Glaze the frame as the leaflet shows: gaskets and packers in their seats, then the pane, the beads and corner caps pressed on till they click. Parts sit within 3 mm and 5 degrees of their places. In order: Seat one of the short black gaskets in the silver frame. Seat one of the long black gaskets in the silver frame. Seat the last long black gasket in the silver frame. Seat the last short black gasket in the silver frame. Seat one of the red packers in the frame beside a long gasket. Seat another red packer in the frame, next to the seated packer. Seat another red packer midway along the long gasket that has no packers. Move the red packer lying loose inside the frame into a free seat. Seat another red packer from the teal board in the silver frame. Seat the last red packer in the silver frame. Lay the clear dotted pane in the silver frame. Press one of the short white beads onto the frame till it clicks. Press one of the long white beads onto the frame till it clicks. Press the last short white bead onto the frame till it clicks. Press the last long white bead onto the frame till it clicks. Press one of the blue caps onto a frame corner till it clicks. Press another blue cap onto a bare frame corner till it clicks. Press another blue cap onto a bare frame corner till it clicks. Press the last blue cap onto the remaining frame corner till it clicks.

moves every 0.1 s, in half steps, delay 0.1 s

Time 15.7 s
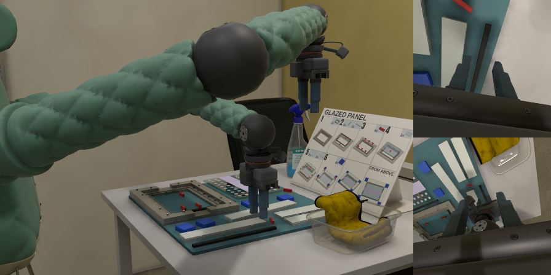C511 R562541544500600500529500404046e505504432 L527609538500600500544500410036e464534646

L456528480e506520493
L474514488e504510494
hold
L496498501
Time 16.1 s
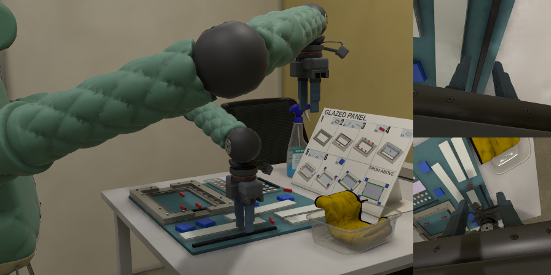C511 R562540544500600500529500404046e505503432 L520614535500600500544500410036e464535645

hold
hold
hold
L488504496500500500488
L477512490
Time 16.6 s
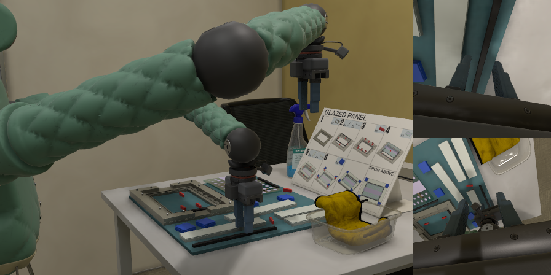C511 R562541544500600500529500404046e505504432 L520614535500600500544500410036e464535646

L472516487
L474514488
L483508494
hold
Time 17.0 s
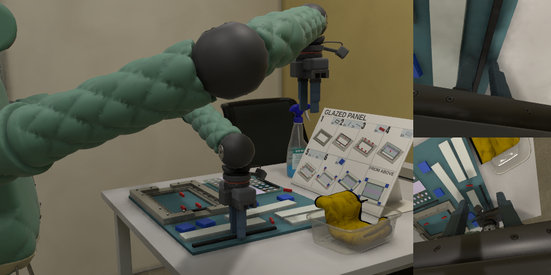C511 R562541544500600500529500404046e505504432 L515618532500600500544500410024e465537645

hold
L498496501500498500484
hold
hold
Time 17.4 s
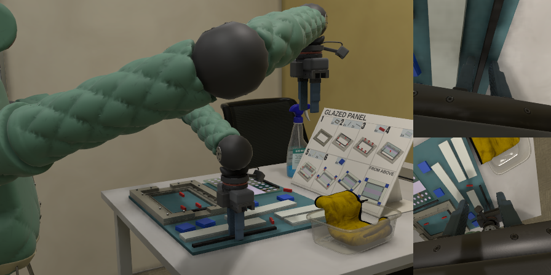C511 R562541544500600500529500404046e505504432 L514618532500600500545500411022e465537645

L498498501500500500497
hold
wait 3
L495470504
L489444511500494500500e492476512
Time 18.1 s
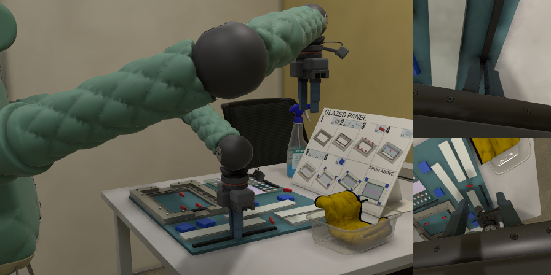C511 R562541544500600500529500404046e505504432 L514618532500600500545500411009e465537645

L473428530499480498500e480464531
L455432551500466500500e467466553
L441452569500454500500e456476570
L432478579500448500500e449490579
